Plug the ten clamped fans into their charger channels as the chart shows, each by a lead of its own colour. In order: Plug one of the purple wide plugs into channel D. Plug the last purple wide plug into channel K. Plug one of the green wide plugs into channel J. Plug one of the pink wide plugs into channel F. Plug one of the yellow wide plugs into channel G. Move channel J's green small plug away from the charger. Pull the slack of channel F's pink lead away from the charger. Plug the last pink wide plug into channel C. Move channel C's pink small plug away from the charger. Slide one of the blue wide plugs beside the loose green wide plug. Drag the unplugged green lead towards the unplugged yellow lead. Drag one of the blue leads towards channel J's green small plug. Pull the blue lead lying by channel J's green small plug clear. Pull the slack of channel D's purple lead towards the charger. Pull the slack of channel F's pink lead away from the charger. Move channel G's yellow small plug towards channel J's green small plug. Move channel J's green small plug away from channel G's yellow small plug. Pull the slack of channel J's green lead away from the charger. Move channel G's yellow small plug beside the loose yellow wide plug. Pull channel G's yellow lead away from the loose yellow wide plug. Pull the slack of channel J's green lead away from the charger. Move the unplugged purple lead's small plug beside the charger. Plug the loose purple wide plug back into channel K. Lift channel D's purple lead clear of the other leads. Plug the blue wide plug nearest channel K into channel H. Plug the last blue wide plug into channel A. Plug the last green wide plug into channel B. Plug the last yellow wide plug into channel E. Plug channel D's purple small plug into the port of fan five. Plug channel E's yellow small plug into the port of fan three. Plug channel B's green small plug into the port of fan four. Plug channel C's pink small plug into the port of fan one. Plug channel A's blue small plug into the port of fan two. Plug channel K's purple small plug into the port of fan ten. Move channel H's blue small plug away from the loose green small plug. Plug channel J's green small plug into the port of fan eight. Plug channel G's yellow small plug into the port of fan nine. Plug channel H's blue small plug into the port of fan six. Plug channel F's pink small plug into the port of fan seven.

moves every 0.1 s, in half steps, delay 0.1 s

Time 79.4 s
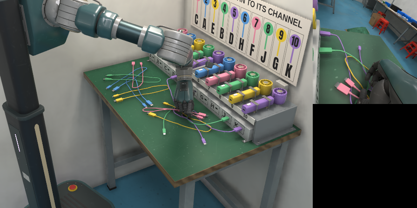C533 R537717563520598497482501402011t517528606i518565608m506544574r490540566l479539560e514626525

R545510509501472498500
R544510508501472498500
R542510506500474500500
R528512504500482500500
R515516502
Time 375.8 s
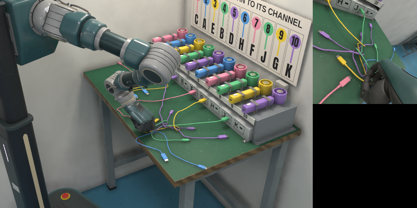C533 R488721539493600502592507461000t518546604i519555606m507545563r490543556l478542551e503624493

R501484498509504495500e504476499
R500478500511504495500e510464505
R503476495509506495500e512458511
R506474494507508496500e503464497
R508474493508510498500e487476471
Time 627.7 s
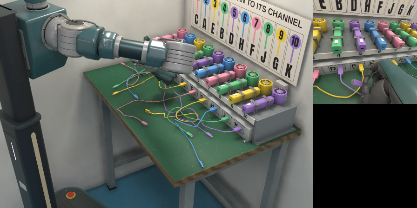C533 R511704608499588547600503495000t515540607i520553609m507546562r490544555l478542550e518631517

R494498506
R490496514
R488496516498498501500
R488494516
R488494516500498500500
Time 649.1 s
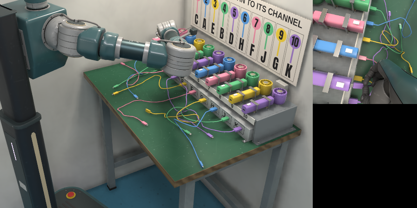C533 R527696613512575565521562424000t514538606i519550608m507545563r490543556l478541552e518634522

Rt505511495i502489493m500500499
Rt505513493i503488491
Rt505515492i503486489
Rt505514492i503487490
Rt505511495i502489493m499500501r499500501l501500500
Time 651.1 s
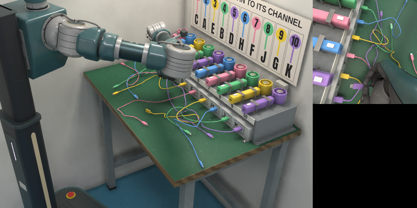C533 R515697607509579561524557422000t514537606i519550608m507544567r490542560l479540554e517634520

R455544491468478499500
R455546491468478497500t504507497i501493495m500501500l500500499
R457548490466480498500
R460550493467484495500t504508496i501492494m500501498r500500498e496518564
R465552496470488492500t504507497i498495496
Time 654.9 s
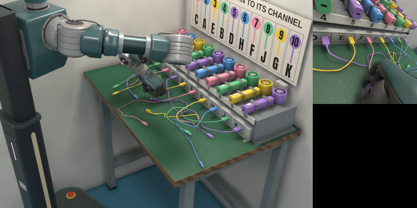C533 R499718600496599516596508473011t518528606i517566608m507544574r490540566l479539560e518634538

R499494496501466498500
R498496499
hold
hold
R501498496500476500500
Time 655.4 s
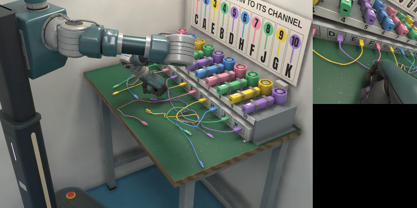C533 R499717599494599515600507499011t518528606i517566608m507544574r490540566l479539560e519632532

R502498491499454498500
R502496487499442498500
R503496489498440499500
R503496491498440501500e488490424
R502496493498442501500e484504419
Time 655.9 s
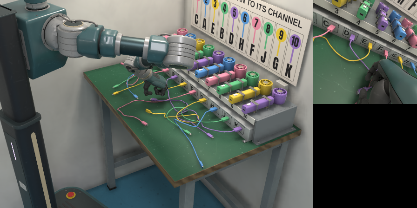C533 R499716597489599511594506535011t518528606i517566608m507544574r490540566l479539560e518628520

R503496491499442498500
R503496491499442498500
R503496491499442498500e483494443
R502498491499446498500e484500453
R500498494500464500500e490498474
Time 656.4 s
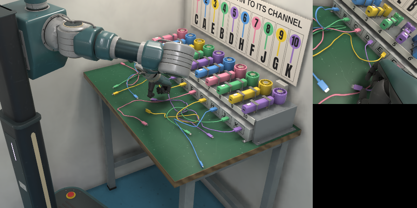C533 R501716594486599503564507577011t518528606i517566608m507544574r490540566l479539560e515627504

hold
R498498501500498500500
R498500499
R498502499499500498500
R494512500502502491500
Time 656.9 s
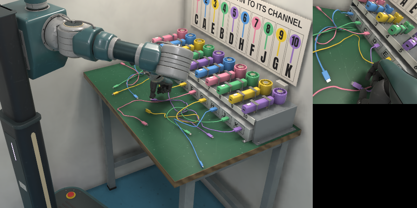C533 R501715594486599501551507586011t518528606i517566608m507544574r490540566l479539560e513627501

R490524501504502484500
R488526502504502486500
R490522503503502491500
R494518502
R496514499e498514499
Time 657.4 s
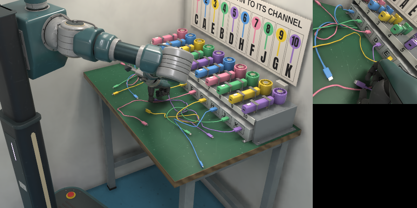C533 R500720594495600503553500585011t518528606i517566608m507544574r490540566l479539560e514631504

R499508498e496510495
Re496506495
hold
hold
Rt500503500i500497500
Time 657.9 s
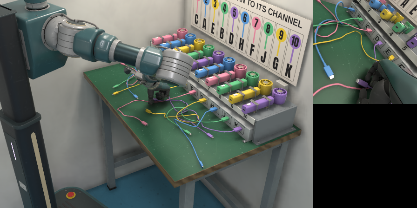C533 R500723594496600503553500585011t518528606i517566608m507544574r490540566l479539560e514633504

Rt500505500i501495500
hold
Ri501495500
Ri500495500
Rt500501500i500495500
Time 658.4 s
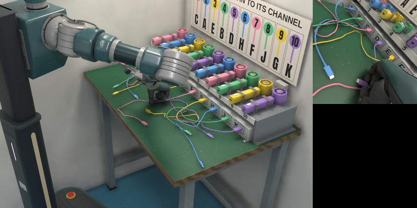C533 R500723594496600503553500585003t518533607i518560608m507544574r490540566l479539560e514633504

Rt500502500i500497500
Rt501502498i501497498l500500499
Rt501510494i502490493m500500498r500500498l500500497
Rt502517489i504484488m500500497r500500497
Rt502518489i504484489m500500497r500500497l501500497
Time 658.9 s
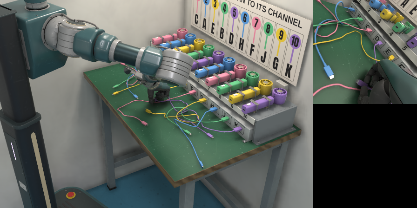C533 R500723594496600503553500585000t518535606i519556607m507544573r490540565l479540558e514633504

Rt502520488i504482489m500500497r500500497l501500498
Ri504483490m500500497r500500497l500500498
Rm500500497r500500497l500500498
Rt502520486m500500497r500500497l500500498
R496494499
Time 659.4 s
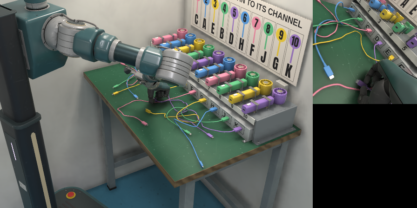C533 R500722594496600503553500585000t519534607i519555607m507544568r490540560l479540554e514633504

R494486502500504500500m500500497r500501498l500501498
R493476504503508503500
R490472507504512505500
R491480505503510503500m500501498r499501499l500501499
hold
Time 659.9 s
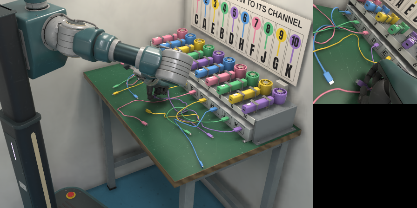C533 R499718595493600505558500582000t519535607i519555607m507544564r490541558l479541552e513632503

hold
Rt501520485r500501499
R499498502498504501500
R500488513497524505500
R501476523495546510500
R500468529494560514500
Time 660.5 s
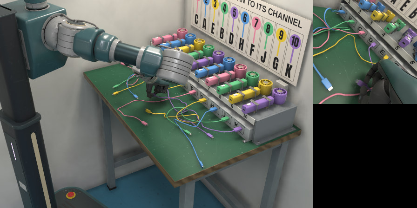C533 R499717596492600505564501577000t519535607i519555607m507545563r490542556l478541551e514632504

R500468529494562514500
R500468529496562514500
R502468527496562514500e512498559
R504470522498560515500e509492550
R507472517499560517500
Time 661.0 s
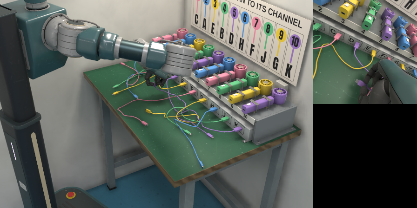C533 R499708604481598509595515528000t519535607i519555607m507545563r490542556l478541551e517634519

R511474507501560518500
R514474504502560520500
R515476500504560522500
R515476502506558521500
R515476500508558519500
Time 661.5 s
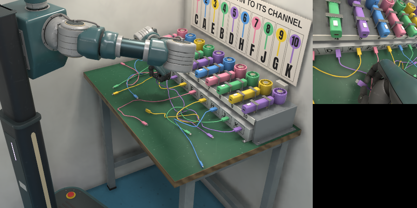C533 R503702606473593524592533477000t519535607i519555607m507545563r490542556l478541551e518632524

R516476499510558518500
R520478498512560517500
R524480497514560519500
R531482493516558518500
R534486490515554514500
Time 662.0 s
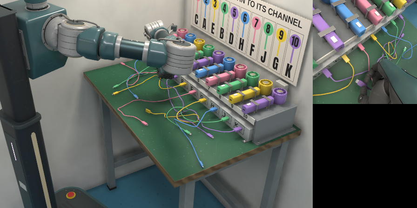C533 R509696607476585547562550440000t519535607i519556607m507545563r490542556l478541551e518632521

R523490493511534509500
R508496498505514503500
hold
hold
hold
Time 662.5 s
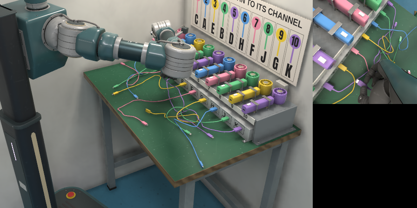C533 R513694606483581556546557432000t519535607i519556607m507545563r490542556l478541551e517632516

hold
R521496514499500502500e503492511
R547496530499498504500
R560494540499498504500
R557496535499500504500
R539496526
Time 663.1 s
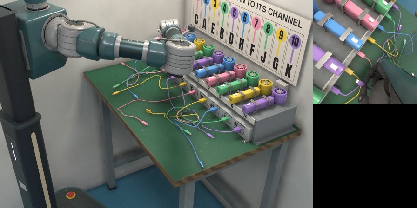C533 R521694610480581555545558432000t519535607i519556607m507545563r490542556l478541551e518631520

R523498514500500500500t501520484i504484490r500501499
R508498506
R505498503
R503498503
hold
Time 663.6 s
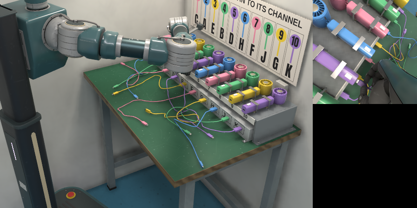C533 R528694614479581555544558432000t518535607i519556607m507545563r490543556l478541551e518631524

R501498504
hold
R501498502
R501498502
hold
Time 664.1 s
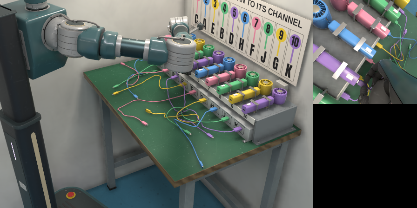C533 R528694615479581555544558432000t518535607i519556607m507545563r490543556l478541551e518631525

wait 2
R501496502
R503498503
R503500503
hold
R504498505
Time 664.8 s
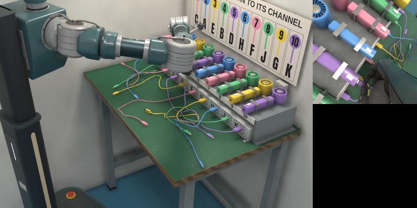C533 R528694615479581555544558432000t518535607i519556607m507545563r490543556l478541551e518632525

hold
R506498505
hold
R504498505
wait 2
R499498502
R495498497
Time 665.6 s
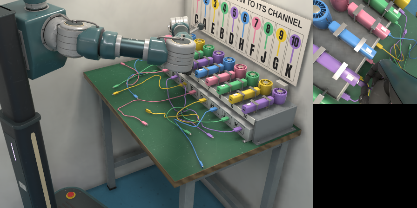C533 R529694615479581555544558432000t517535607i519556608m507545563r490543556l478541551e518632525

R490500495
R485498492
R485498492
hold
hold
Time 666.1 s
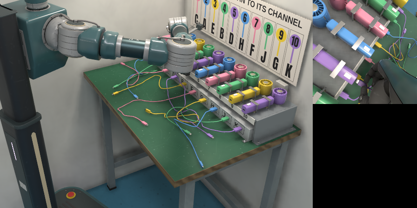C533 R527694614479581555544558432000t518535607i519556608m507545563r490543556l478541551e518631523

hold
R501498502489502505500
R501498504481504512500
R502498506485504511500
R501500504493502504500
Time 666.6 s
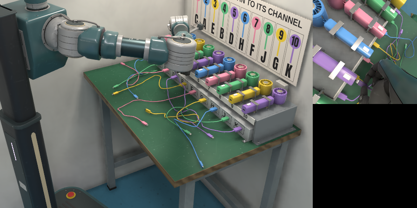C533 R527694614477583550541555427000t518535607i519556608m507545563r490543556l478541551e519631527

R500498500
R502498501
hold
R501498504
R501498504i503484491
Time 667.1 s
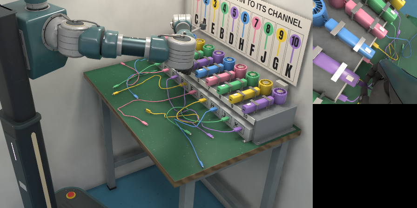C533 R528694614476584548539554425000t518535607i519556608m507545563r490543556l478541551e519631529

hold
R502498501
hold
hold
R503498503
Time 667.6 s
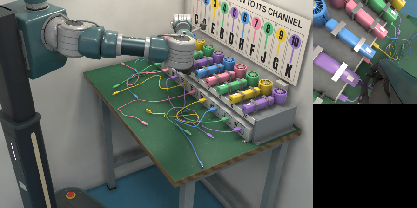C533 R528694614475584548539554425000t518535607i519556608m507545563r490543556l478541551e519631530

R506498505t502520483
hold
R508498506
hold
R508500506
R508500506
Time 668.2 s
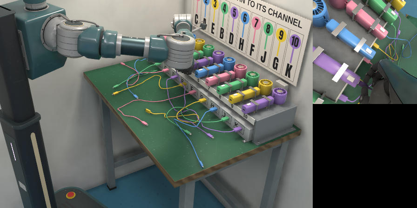C533 R529694615475584548539554425000t516536607i519556608m507545563r490543556l478541551e519631530

hold
hold
R503500503494500495500
R499498502489500493500
R494498500490500495500
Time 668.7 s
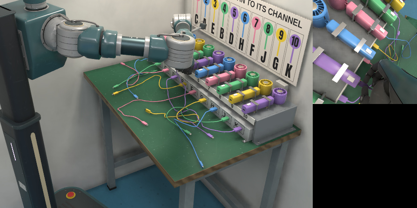C533 R529694614477586546540551424000t516536607i519556608m507545563r490543556l478541551e519631531

R489496497495500497500
hold
hold
R498496499
R502496501
